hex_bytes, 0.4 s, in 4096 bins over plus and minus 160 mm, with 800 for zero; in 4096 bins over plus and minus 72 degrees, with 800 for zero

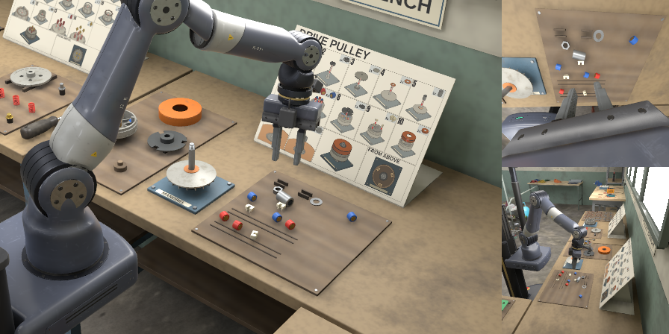R 115 861 1374, -5 98 -18, 95 -1 -31, 35. Base. Camera 1000, 3 54 84, 100 -5 0

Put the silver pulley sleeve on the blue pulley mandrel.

9CC7A1A6468E5CB479AF9800800800
